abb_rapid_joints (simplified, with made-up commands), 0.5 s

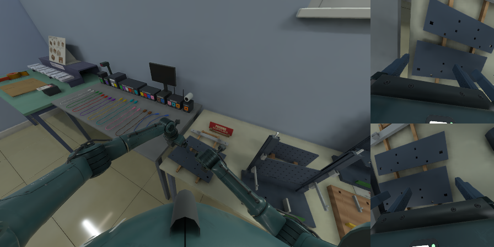R joints 15 13 -41 99 -3 -89 77, 454 -119 49, 42 -14 -90, -57 -81 -13, 110. L joints 57 12 -74 56 65 -63 8, 565 33 52, 14 -26 -96, -56 -82 14, 110. Torso joints 496. Base. Head 0 42. Camera 113 0 642, 74 0 -67, 0 -100 0
T_ROB_R: MoveAbsJ [15.4,13.3,-41.2,99.3,-2.6,-89.0,77.5], v10, fine, tool0;
T_ROB_R: g_MoveTo 109.6;
T_ROB_L: MoveAbsJ [57.1,11.7,-74.4,56.2,64.8,-62.7,7.6], v10, fine, tool0;
T_ROB_L: g_MoveTo 109.8;
Set_torso [495.5];
Set_base [0.0,0.0,0.0];
Set_head [-0.1,42.0];

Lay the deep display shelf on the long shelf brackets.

T_ROB_R: MoveAbsJ [15.6,13.0,-41.2,97.6,-2.6,-87.7,77.4], v20, fine, tool0;
T_ROB_L: MoveAbsJ [56.3,11.1,-74.5,54.6,64.3,-61.4,6.9], v20, fine, tool0;
Set_base [-0.2,0.1,0.0];
